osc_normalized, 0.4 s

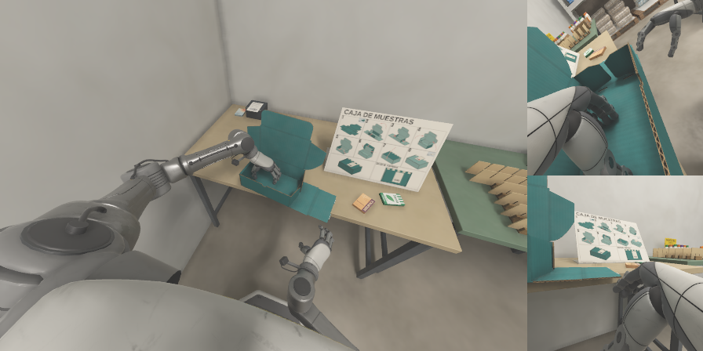R 449 -63 737, 70 22 -68, 63 -63 45, 89, tips 10 -2 134, 25 104 135, 6 104 135, -11 104 131. L 623 197 798, 0 0 -100, -14 99 0, 76, tips 11 -5 134, 25 -97 135, 7 -98 134, -11 -99 131. Base. Camera 125 26 1438, 61 22 -76, 33 -94 0

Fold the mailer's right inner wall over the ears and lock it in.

[0.176, -0.034, 0.113, -0.013, 0.037, 0.042, -0.72, 0.000, 0.000, 0.000, 0.000, 0.000, 0.000, 0.000, 0.000, 0.000, 0.000, 0.000, 0.000, 0.002, 0.001, -0.002, 0.000, 0.000, 0.000, -0.49, 0.000, 0.000, 0.000, 0.000, 0.000, 0.000, 0.000, 0.000, 0.000, 0.000, 0.000, 0.000, 0.000, 0.000, 0.000]
